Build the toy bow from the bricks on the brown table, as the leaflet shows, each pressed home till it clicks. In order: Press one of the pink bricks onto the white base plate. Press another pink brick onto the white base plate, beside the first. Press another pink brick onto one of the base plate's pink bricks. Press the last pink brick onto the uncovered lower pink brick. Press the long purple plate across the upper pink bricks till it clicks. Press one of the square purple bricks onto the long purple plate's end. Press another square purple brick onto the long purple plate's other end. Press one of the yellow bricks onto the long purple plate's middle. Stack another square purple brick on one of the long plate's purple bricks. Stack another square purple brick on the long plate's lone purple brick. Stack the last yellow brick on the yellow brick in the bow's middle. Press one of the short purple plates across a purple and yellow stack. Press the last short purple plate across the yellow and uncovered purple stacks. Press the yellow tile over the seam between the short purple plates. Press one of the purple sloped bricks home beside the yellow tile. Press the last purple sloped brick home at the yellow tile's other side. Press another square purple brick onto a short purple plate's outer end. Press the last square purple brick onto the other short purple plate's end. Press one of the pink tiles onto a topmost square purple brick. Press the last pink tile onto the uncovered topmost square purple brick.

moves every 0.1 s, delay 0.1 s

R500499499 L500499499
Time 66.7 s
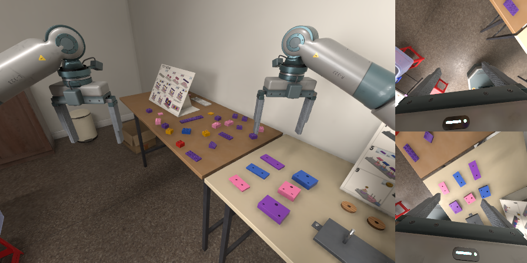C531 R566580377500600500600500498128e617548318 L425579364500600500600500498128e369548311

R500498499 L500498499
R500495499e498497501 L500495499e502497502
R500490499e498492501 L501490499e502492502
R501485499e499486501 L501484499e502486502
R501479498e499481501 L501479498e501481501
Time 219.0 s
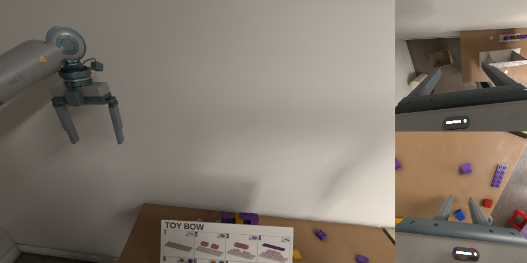C531 R647690273498600500500500400048e666558223 L425580364500600500600500498128e369549311

R544513434
R540513442500501498500
R533511453
R524509464500501499500
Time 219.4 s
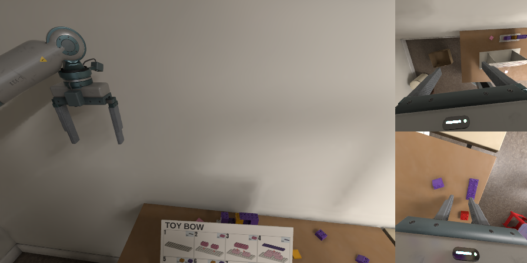C531 R662695252499600500498500400048e665550217 L425580364500600500600500498128e369549311

R515506476
R508502487
hold
hold
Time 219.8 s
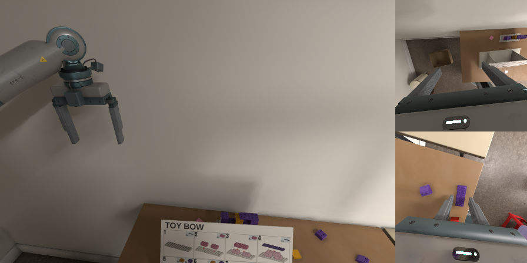C531 R667697244499600500498500400048e665549217 L425580364500600500600500498128e369549311

hold
hold
hold
R499499500
R498499500
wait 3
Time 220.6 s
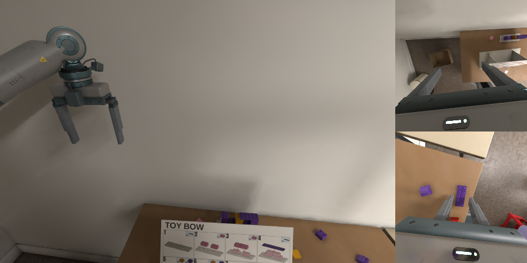C531 R667697244500600500498500400048e665549217 L425580364500600500600500498128e369549311

R498510500
R498520500
R498525501
R499521500
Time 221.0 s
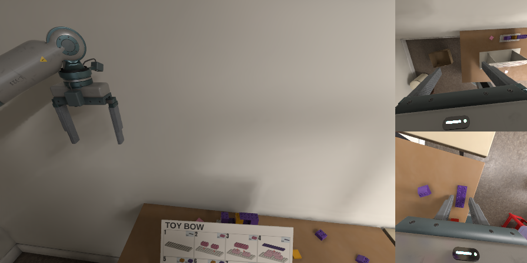C531 R667701244500600500498500400048e666552218 L425580364500600500600500498128e369549311

R499513499
hold
R499501499
hold
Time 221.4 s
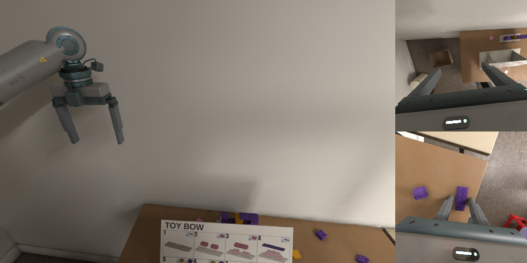C531 R666706244500600500498500400048e666557221 L424580364500600500600500498128e369549311

hold
hold
R499499500500500500460
R499499500500500500460
R499499499500500500460
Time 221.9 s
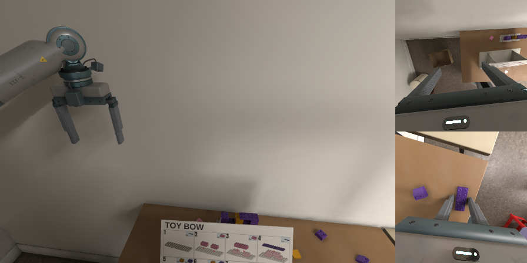C531 R666706244500600500498500400032e666557221 L425580364500600500600500498128e369549311

R499499499500500499490
R499492499500500500490
R499479499500500500490
R496468503
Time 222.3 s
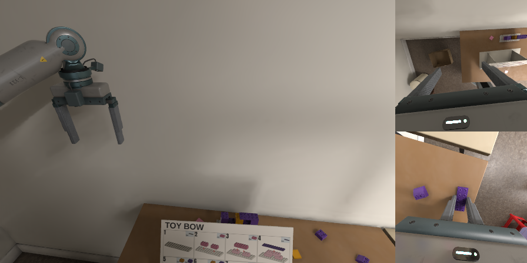C531 R666705244500600500498500400031e666557221 L425580364500600500600500498128e369549311

R489463511e496475484
R481464523e496481486
R475467533e497489490
R469469542500499501500
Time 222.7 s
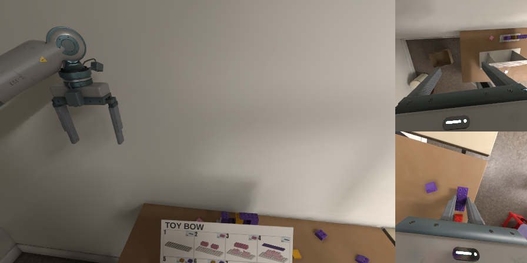C531 R663694249500600500497500400031e665549216 L424580364500600500600500498128e369549311

R464471549
R460472556
R456474561501499501500
R453475565
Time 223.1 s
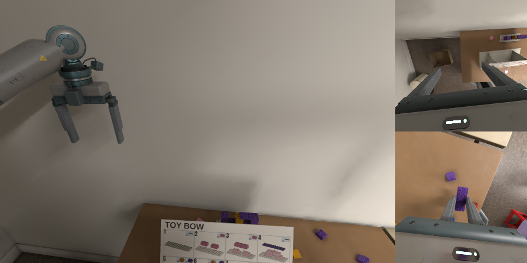C531 R651684266499600499498499400031e665548216 L425579364500600500600500498128e369548311

R450476567500499502500
R448477570
R446478572
R444479574501499501500
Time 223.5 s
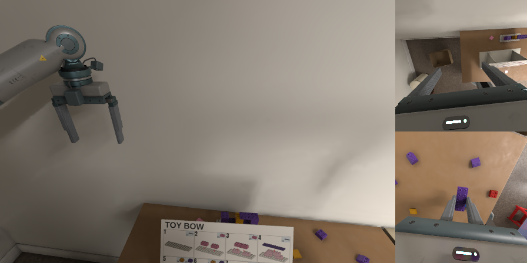C531 R636676289497600499499499400031e666558224 L425579364500600500600500498128e369548311

R442480575
R441481575e487551570
R439483575e480547578
R437484575e472544583
